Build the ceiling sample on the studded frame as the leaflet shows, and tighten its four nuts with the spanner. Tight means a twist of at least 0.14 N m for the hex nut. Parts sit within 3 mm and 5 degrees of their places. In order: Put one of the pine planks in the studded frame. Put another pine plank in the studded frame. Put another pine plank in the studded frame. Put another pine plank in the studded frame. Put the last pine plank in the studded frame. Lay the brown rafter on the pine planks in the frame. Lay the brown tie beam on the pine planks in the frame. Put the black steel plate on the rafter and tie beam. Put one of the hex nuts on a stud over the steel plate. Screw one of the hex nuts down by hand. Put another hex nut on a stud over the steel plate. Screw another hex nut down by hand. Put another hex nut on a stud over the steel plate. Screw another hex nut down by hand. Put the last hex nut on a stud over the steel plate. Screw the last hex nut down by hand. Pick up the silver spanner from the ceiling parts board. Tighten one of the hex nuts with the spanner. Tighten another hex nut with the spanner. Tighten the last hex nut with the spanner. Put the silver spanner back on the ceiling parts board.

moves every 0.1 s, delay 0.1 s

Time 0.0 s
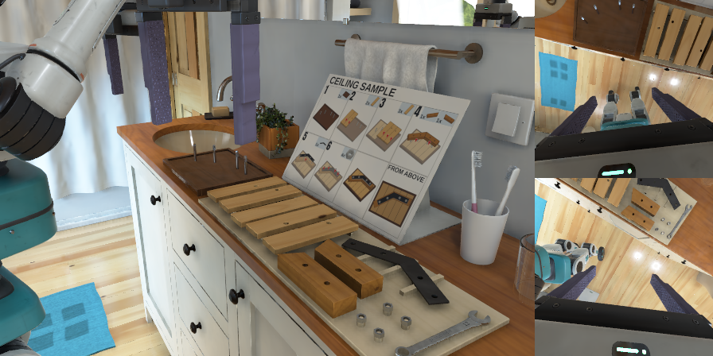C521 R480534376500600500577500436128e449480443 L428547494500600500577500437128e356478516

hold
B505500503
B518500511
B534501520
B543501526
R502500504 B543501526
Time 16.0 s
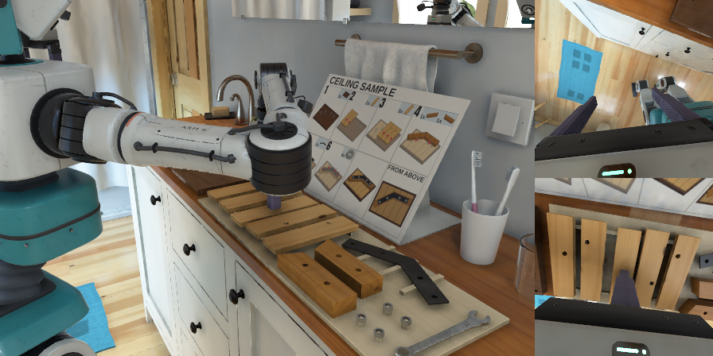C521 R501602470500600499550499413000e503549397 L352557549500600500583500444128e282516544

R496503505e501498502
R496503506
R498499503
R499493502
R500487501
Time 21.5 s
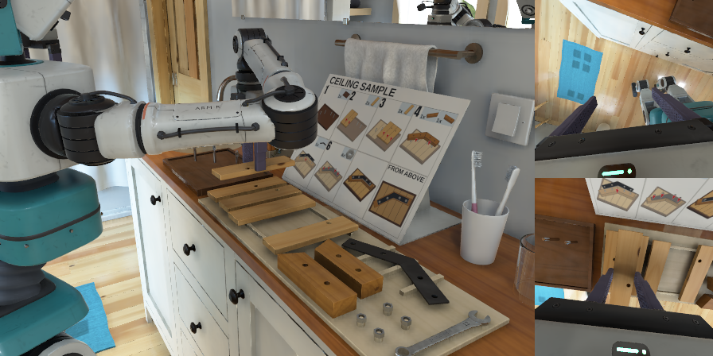C521 R488587500500600499550499413049e507540434 L353557549500600500583500444128e282516544

R473500547e489487545
R473500547e485491547
R473500547
R474500547
R474500547
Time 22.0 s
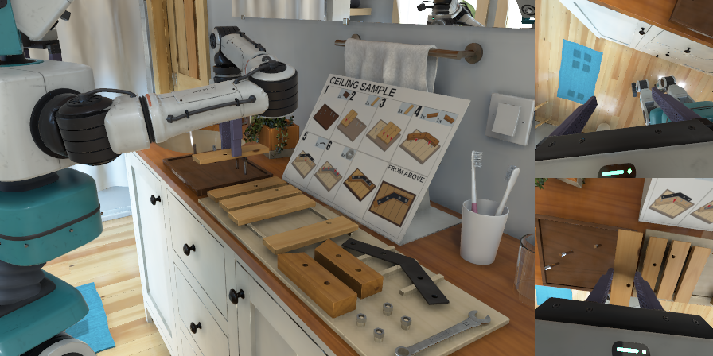C521 R473587525500600499550499413049e498535460 L353557549500600500583500444128e282516544

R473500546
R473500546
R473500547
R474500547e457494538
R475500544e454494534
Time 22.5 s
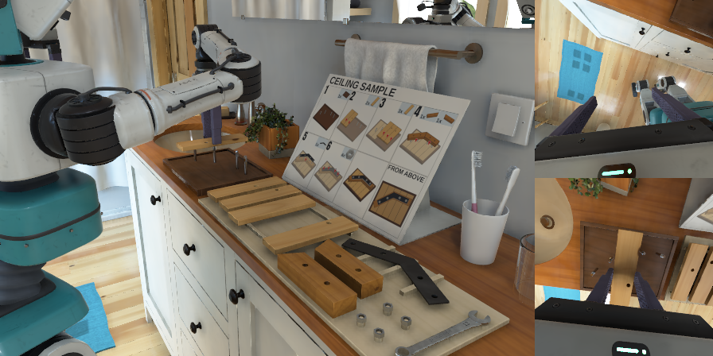C521 R458587551500600499550499413049e477533484 L353557549500600500583500444128e282516544

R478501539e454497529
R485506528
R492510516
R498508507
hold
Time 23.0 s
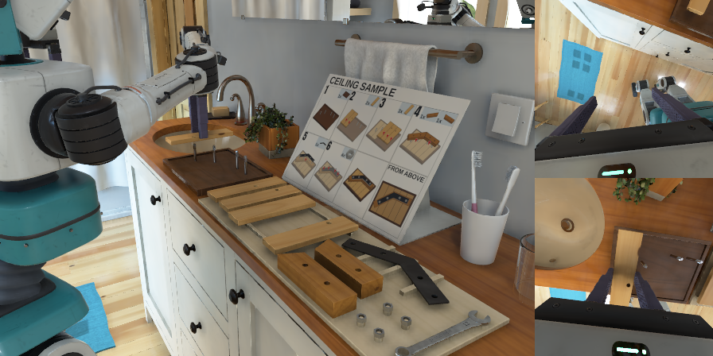C521 R449590567500600500550500413049e461534494 L352557549500600500583500444128e282516544

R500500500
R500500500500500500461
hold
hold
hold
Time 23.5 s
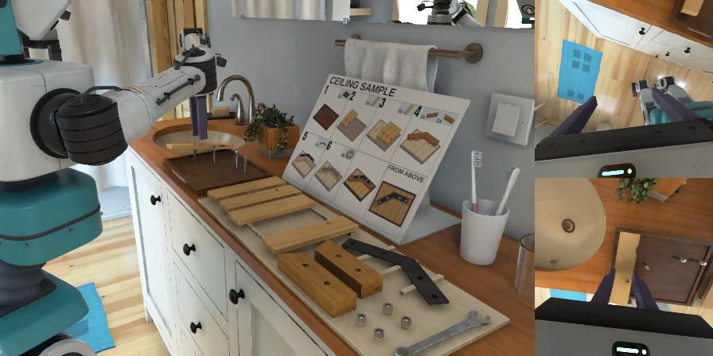C521 R449590567500600500550500413039e461534494 L353557549500600500583500444128e282516544

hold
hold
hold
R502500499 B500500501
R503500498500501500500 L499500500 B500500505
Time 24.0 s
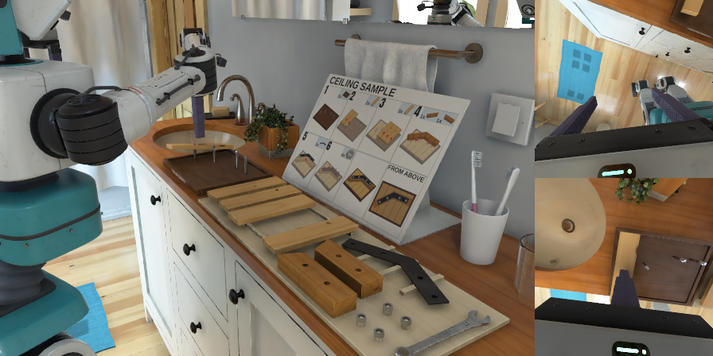C521 R449590567500600500550500413000e461534493 L352557549500600500583500444128e282516544

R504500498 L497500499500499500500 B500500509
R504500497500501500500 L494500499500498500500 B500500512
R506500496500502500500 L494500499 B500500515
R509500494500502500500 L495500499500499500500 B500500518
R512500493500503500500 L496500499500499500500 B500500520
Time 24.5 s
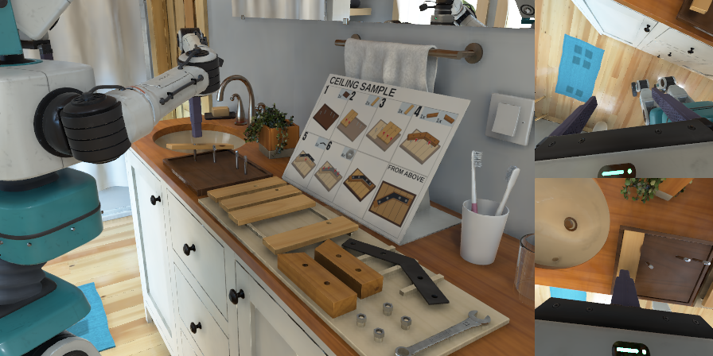C521 R447590568500600500551500414000e463534496 L345557547500600500587500450128e276518538

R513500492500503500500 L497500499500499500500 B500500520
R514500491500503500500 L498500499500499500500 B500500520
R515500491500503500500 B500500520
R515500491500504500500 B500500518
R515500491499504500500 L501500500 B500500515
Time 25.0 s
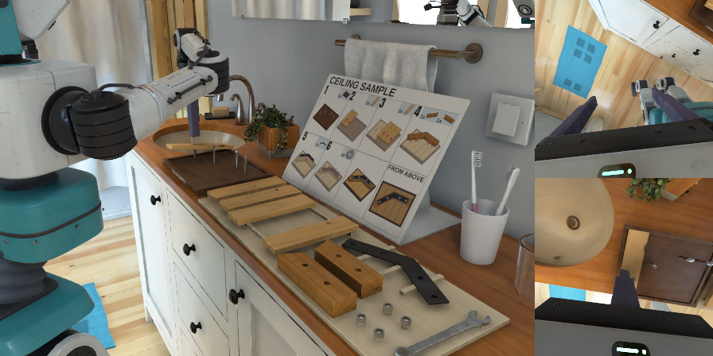C521 R445590569500600501552500415000e469535499 L336557544500600500591500458128e268519530

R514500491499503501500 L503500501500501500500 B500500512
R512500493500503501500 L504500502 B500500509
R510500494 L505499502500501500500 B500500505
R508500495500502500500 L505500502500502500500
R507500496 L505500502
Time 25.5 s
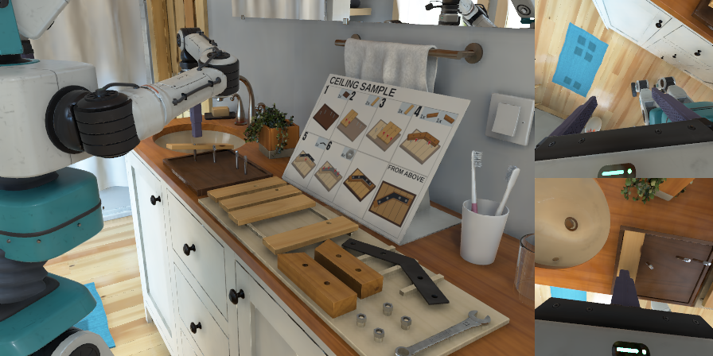C521 R448590568500600500550501414000e474536498 L336557544500600500591500458128e267517528

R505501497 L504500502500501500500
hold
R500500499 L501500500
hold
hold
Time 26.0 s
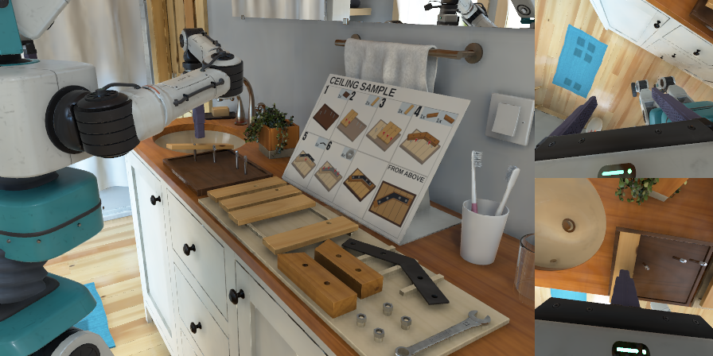C521 R449590567500600500550500413000e475536497 L337557544500600500591500458128e268516529

R500502501495500501540
R501504502489501502540
R500505503488501502540
R500505502489501502540
R500503500493501502540
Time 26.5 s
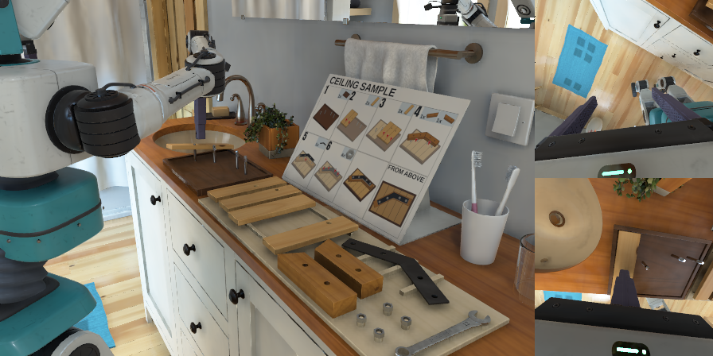C521 R449592568496599483549488414015e460536505 L337557544500600500591500458128e268516529

R500501500497500500540
R501500500500500499526
hold
hold
hold
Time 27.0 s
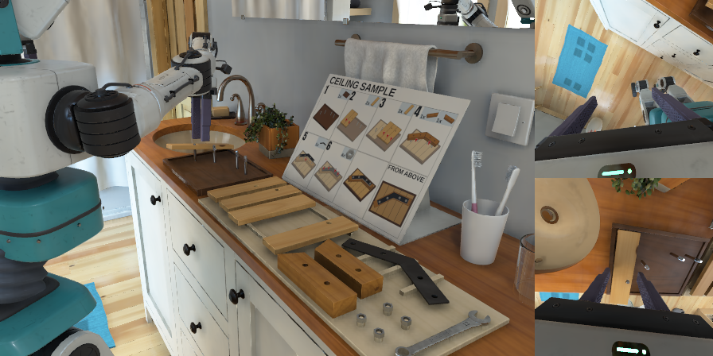C521 R449592567495598481549486414062e457536506 L337557544500600500591500458128e268516529

R500504500499500500500
R500508499497500500500
R499509499
R499507499
R501505499
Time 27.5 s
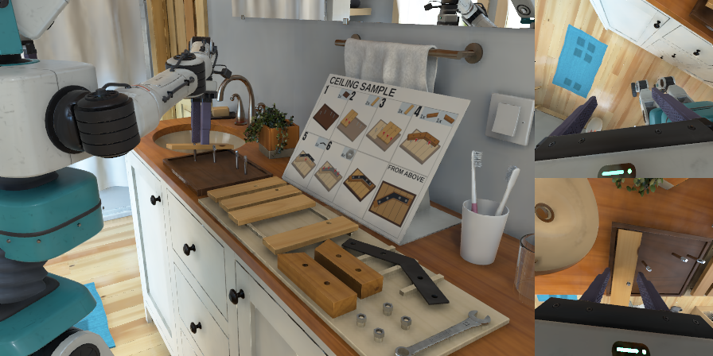C521 R449595567495598479549483414062e454538507 L337557544500600500591500458128e268516529

R501504499
hold
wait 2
R500500500500500500460
R500500500500499500460
R499500500500499500460
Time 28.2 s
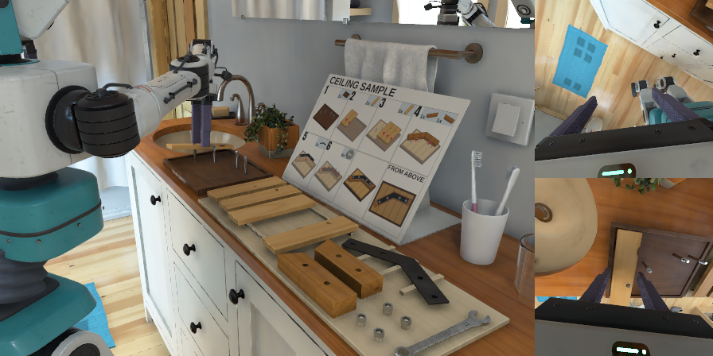C521 R449596567496598479549484415062e455539506 L337557544500600500591500458128e268516529

hold
R500500500500500500460
R500500500500500500490
R500500500500500500490
R500500500500500500490
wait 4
R501499501504500499500
R500498501507500498500
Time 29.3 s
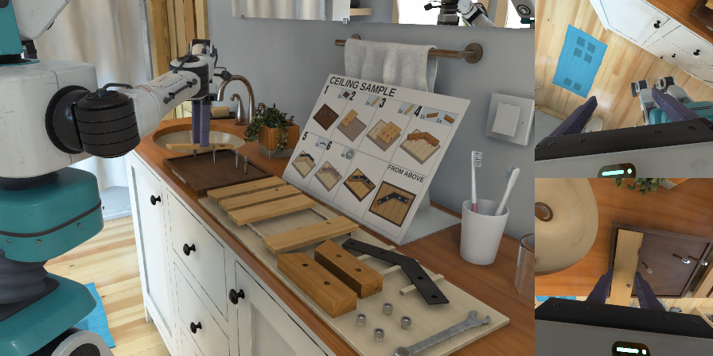C521 R449596567496598479550484415049e458539505 L337557544500600500591500458128e268516529

R500498500510500499500
R500498500510500499500
R500498500509500499500
R500498500508500499500e520497488
hold
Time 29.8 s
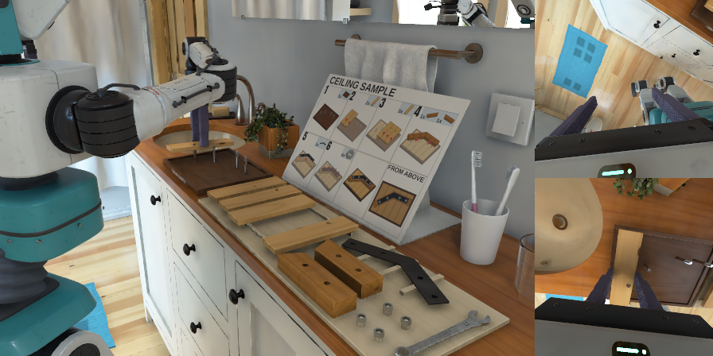C521 R449595567500600497549498413049e475539498 L337557544500600500591499458128e268516529

R500500500501500500500
R500500500
hold
hold
hold
R500500500
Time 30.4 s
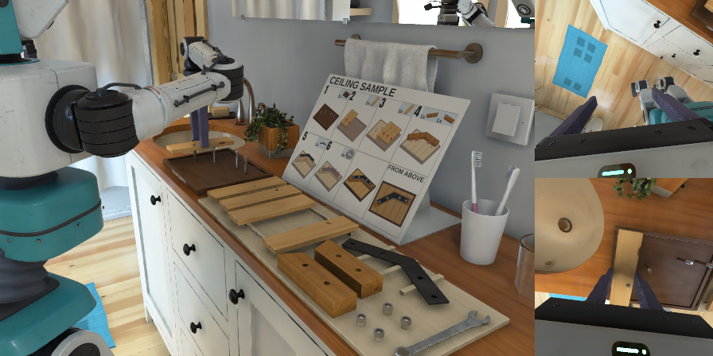C521 R449595567500600500549500413049e475538497 L337557544500600500591500458128e268516529

R500501500500499500500
R500502499
R500504499
R500505500
R500505500499500501500
R499505499
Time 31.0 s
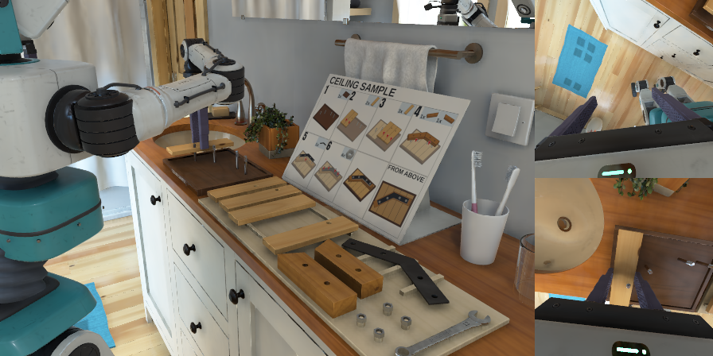C521 R449597567500600500550500414049e475540497 L337557544500600500591500458128e268516529

R499505499
R500505500
R500505499500500501500
R500505499
R500505499
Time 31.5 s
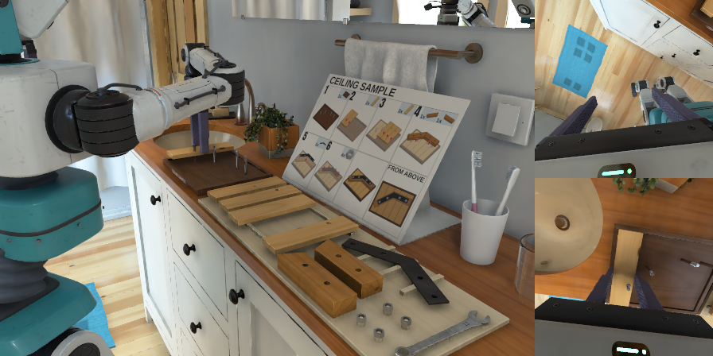C521 R449600567498600499550500413049e476541497 L337557544500600500591500458128e268516529

R500505499499500500500
R500505499
R500504500
R501503500
R502502501
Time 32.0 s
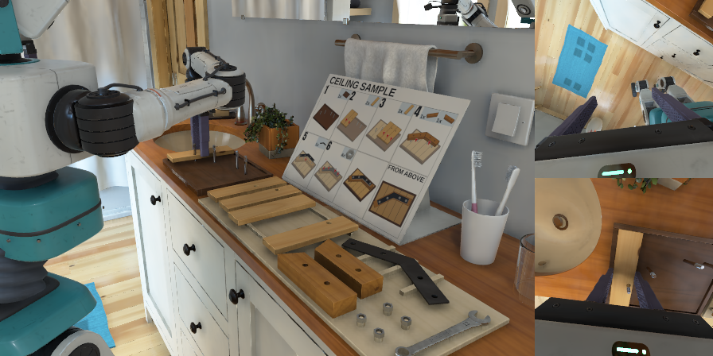C521 R449602567498600499550500413049e476542497 L337557544500600500591500458128e268516529

R502502501501500499500
R500503500501500498500
R500504500
R499504501
hold
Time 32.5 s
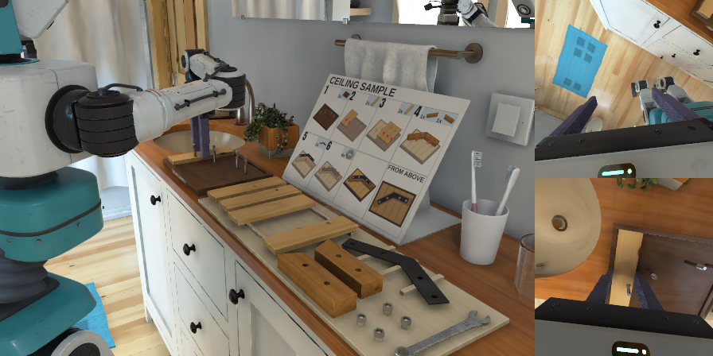C521 R449604567500600500550500413049e476543497 L337557544500600500591500458128e268516529

hold
R500501500501499501510
R500501500501499501508
R500501500500500500500
hold
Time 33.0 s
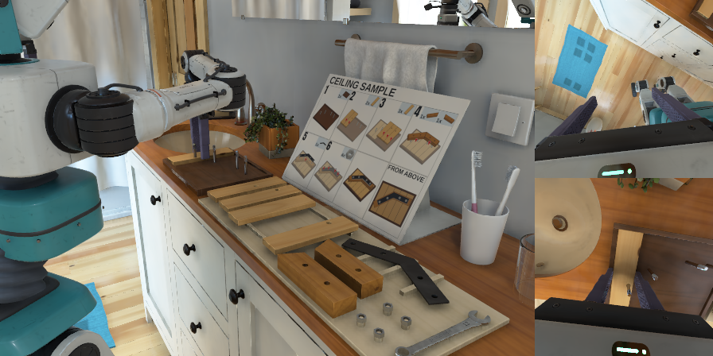C521 R449604567500600500550500414059e476543497 L337557544500600500591500458128e268516529

R500498500
R500489500
R500477500
R502467496
R506463489
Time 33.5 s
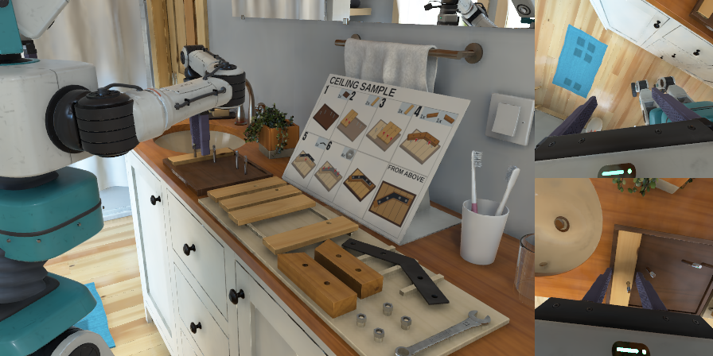C521 R449597567500600500550500413057e476539497 L337557544500600500591500458128e268516529

R515476474e524488481
R523492460e538498469
R527500454e541503462
R527501453e537503460
R527501452
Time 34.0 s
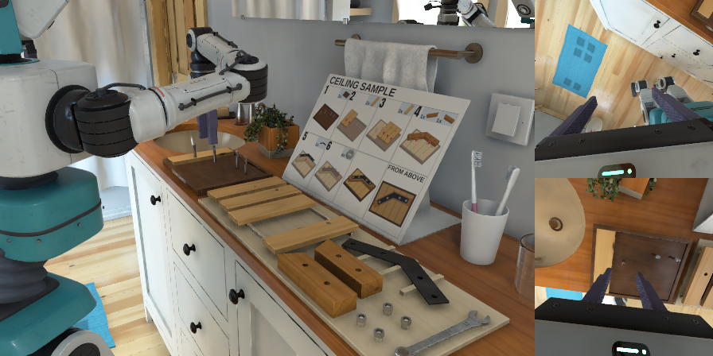C521 R460589549501600501550501413057e494537480 L337557544500600500591499458128e268516529

R527500452
R527501452
R527501453
R526502453
R526504453
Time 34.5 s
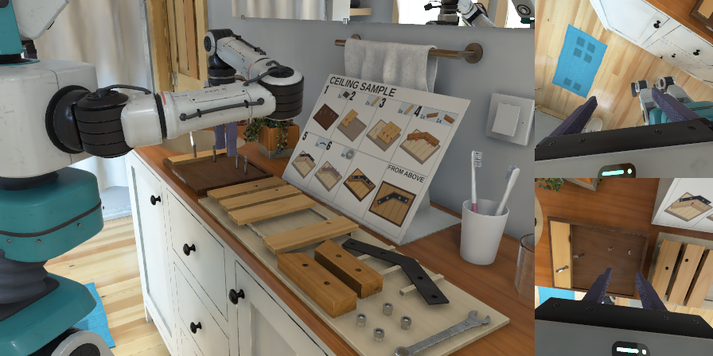C521 R475589523500600501550501413057e508540454 L337557544501600500591499458128e268516529

R524510457
R521516463
R515517474
R509514484499501500500
R505509492
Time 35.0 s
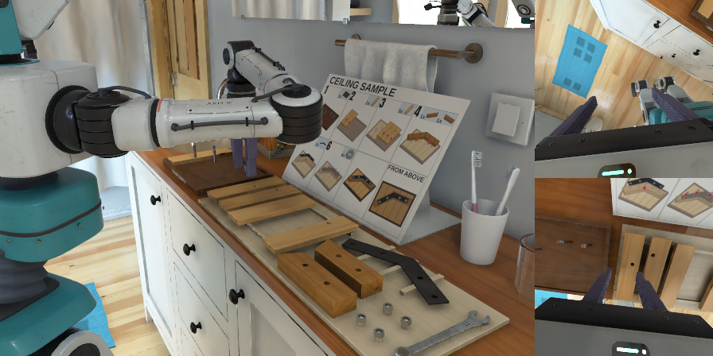C521 R485595503500600501550500413057e511544433 L337557544500600500591499458128e268516529

hold
hold
hold
R500507500
R500514500
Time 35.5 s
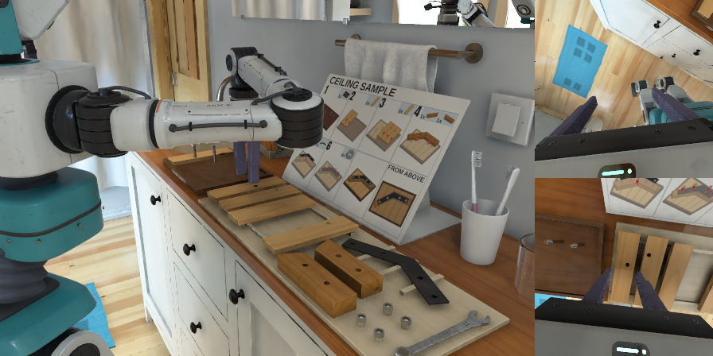C521 R486597502500600500549500413057e511545433 L337557544500600500591500458128e268516529

R500515500500499500500
R500511500
R500506500
hold
hold
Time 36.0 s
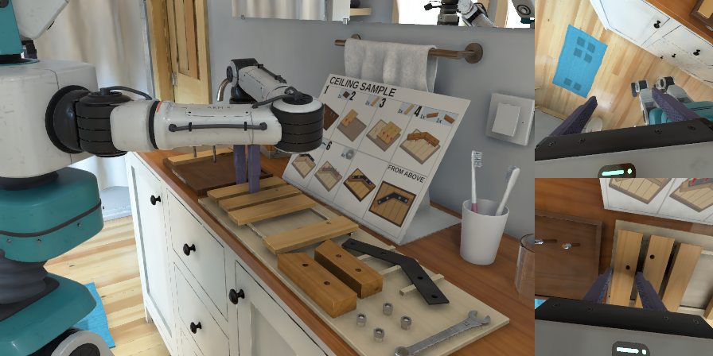C521 R486603502500600500550500414057e511546432 L337557544500600500591500458128e268516529

R500500500500500500460
R500500500500500500460
R500500500500500500460
hold
R500500500500500500490
R500500500500500500490
R500500500500500500490
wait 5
R500489500e500493501 Le500500500
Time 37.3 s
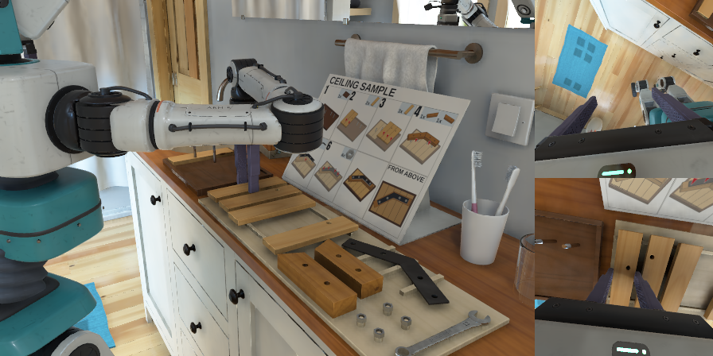C521 R486603502500600500550500413049e511546432 L337557544500600500591500458128e268516529

R499478501
R496468506
R493463513
R485473527
R478487539
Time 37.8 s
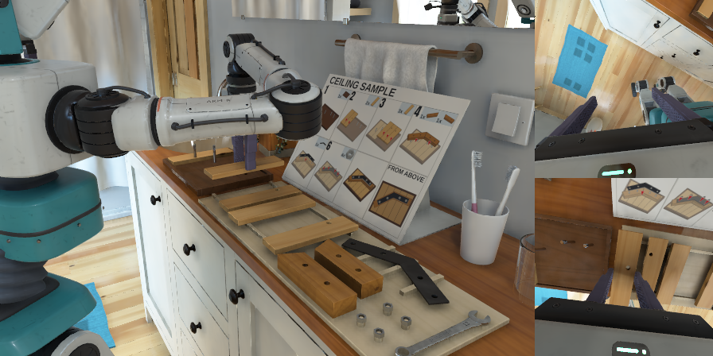C521 R483588508500600500550500413049e510541442 L337557544500600500591500458128e268516529

R474496544
R474499545e486493546
R474500545
R474500546
R474500546
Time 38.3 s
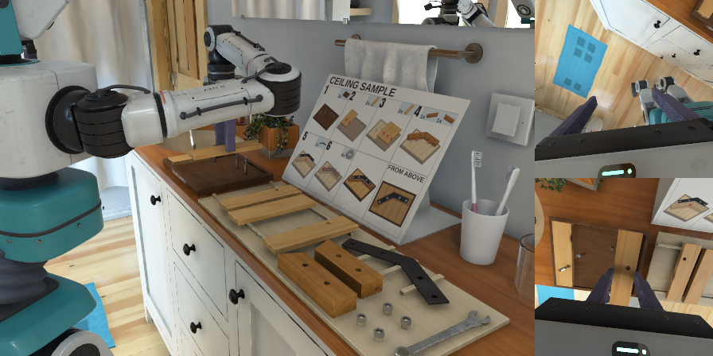C521 R468586533500600499550499413049e501537469 L337557544500600500591500458128e268516529

R474500545
R476500543
R479502538
R486506527
R492510515
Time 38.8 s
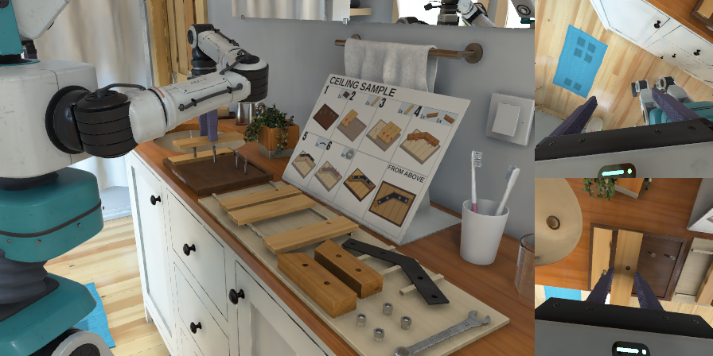C521 R456587554500600499550499413049e487537488 L337557545500600500591500458128e268516529

R498507506
R500503502
hold
hold
hold
R500501500
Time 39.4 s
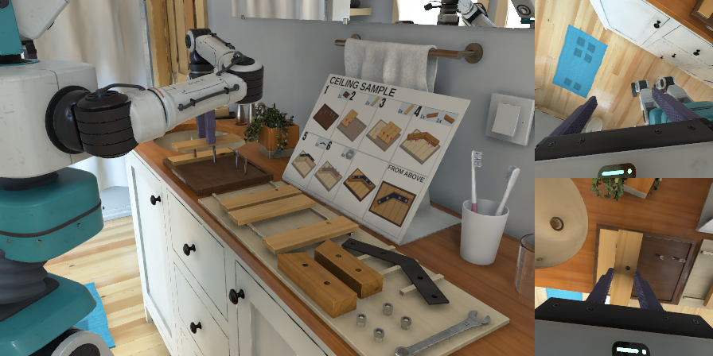C521 R456589556500600500550500414049e486538489 L337557544500600500591500458128e268516529

R500502500
R500504501
R500505500e501499499
R500505500
R500505500
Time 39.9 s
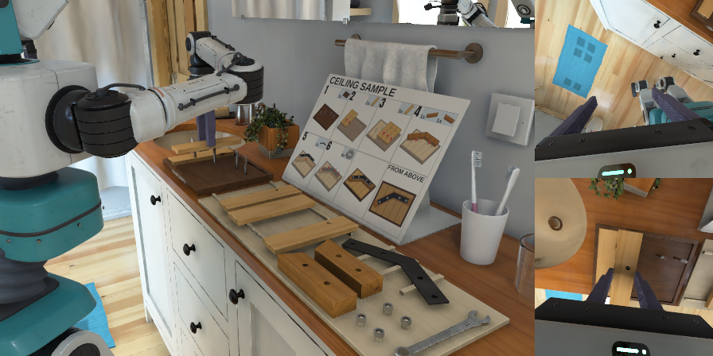C521 R456592556500600500550500414049e486538489 L337557544500600500591500458128e268516529

R500506500
R500506500
R500505500
R500505500
R499505500500500501500
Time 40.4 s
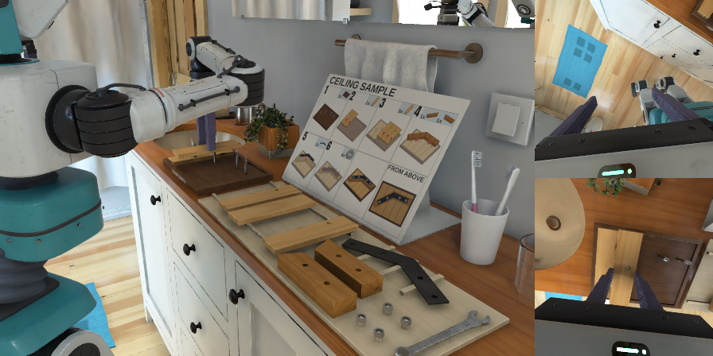C521 R456595556500600500550500413049e487539489 L337557544500600500591500458128e268516529

R499505500
R500505500
R500505500
R500505499499500501500
R500504499
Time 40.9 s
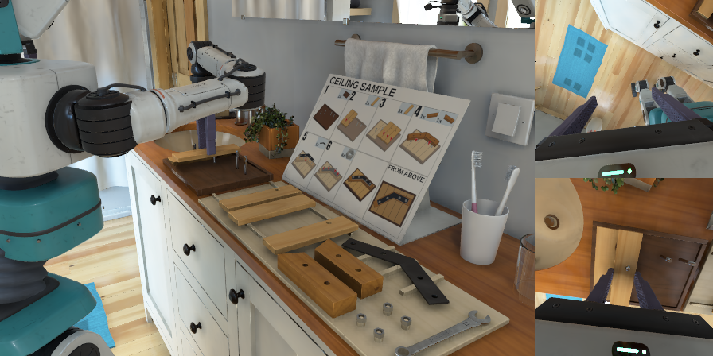C521 R455598556499600499550500414049e487541488 L337557544500600500591500458128e268516529

R500504500
R500505500
R500505500
R500505500
R500505500
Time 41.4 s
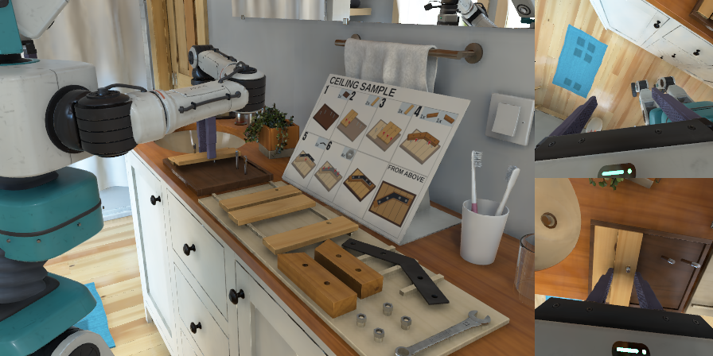C521 R455600556499600499550500414049e487543488 L337557544500600500591500458128e268516529

R500505500500500501500
R500503501
R501501502500500500500
R501501502500500499500
R500502500501500498500
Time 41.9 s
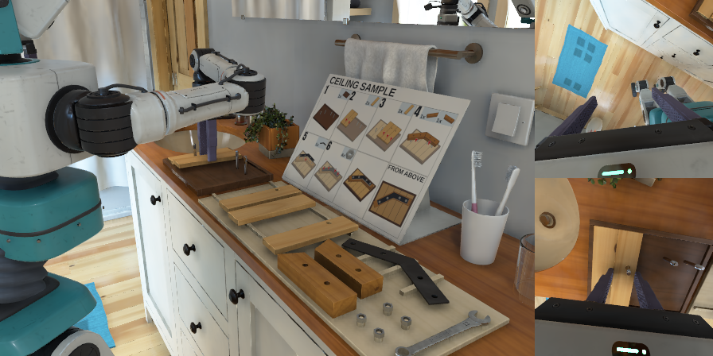C521 R456602556498600499550500413049e487544489 L337557544500600500591500458128e268516529

hold
R500501500
hold
hold
R500500500500500500510
R500500500500500500508
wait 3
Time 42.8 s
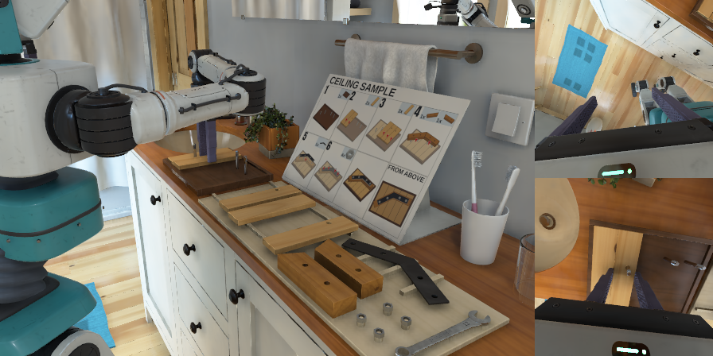C521 R456603556500600500550500413055e487544488 L337557544500600500591500458128e268516529

hold
R500499500
R500490500
R500479499
R502469495
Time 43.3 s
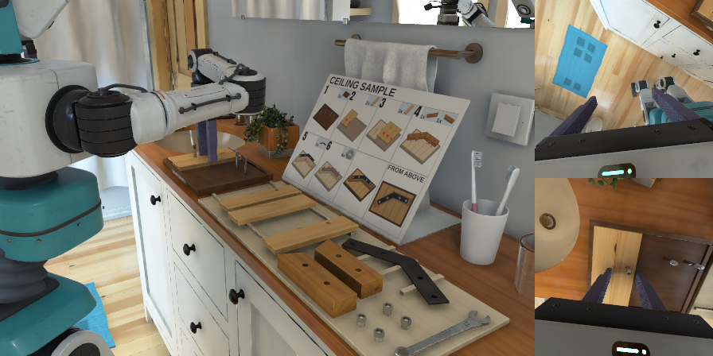C521 R456600556500600500550500413057e487542488 L337557544500600500591500458128e268516529

R506467488500500499496e506482492
R514478474e519488478
R522493460e530499465
R525500454e531504460
R525501454e528503457
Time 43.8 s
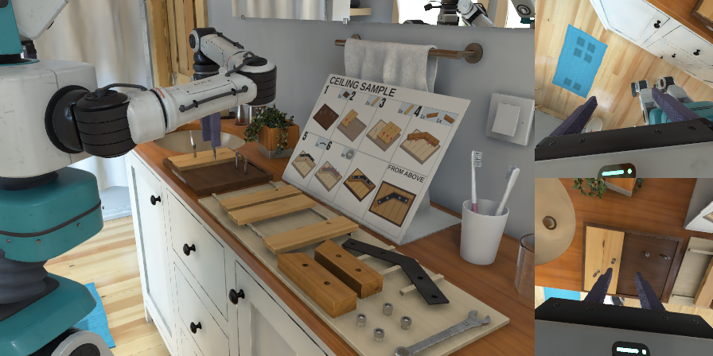C521 R463589543501600501550501414053e498538475 L337557544500600500591499458128e268516529

R524501454e524503457
R524500453e521504455
R525500453499501501500
R525500454
R524501454
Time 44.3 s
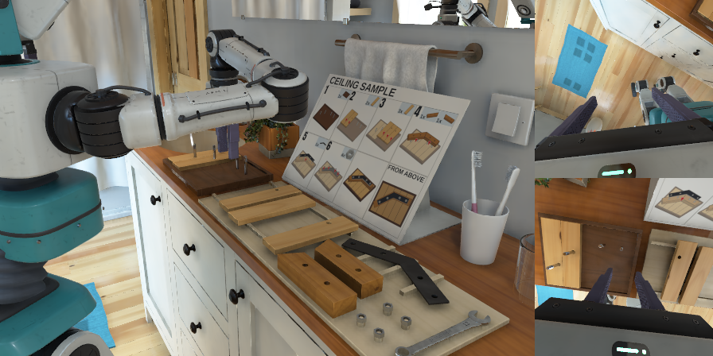C521 R476589517500600501549501413053e509540448 L337557544500600500591499458128e268516529

R524501454
R525501454
R525501454
R524501454
R523504455
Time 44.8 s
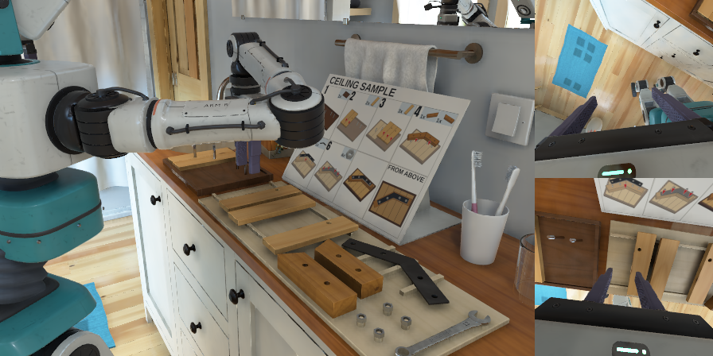C521 R490589492500600501549501413053e510543419 L337557544500600500591499458128e268516529

R521510460
R519515466
R514516475
R509514484
R504508493
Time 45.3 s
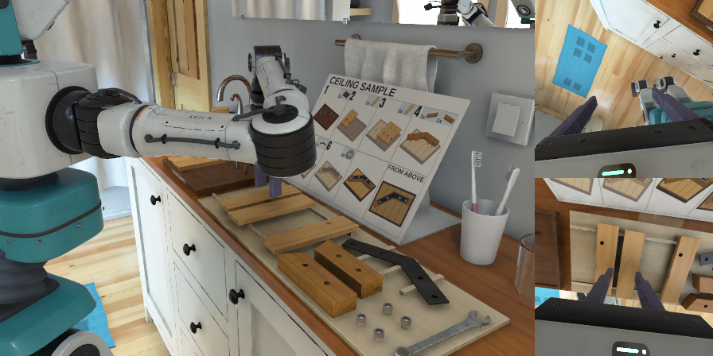C521 R499595473499600501549501413053e503545399 L337557544500600500591499458128e268516529

hold
hold
R500508500
R500515500
R500514500
